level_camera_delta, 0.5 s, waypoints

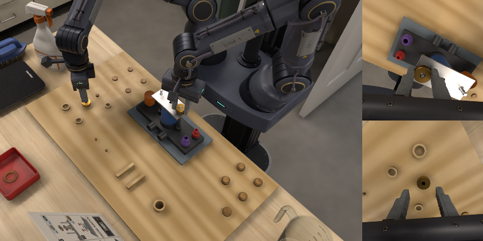R -256 931 777, 0 100 0, -21 0 98, 46. L 54 850 667, 0 100 -1, -91 0 42, 28. Base. Camera 1014, 5 81 59, 100 -6 0

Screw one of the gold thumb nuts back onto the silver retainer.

R500500500500500500500 L500500501500556500514 B500500500
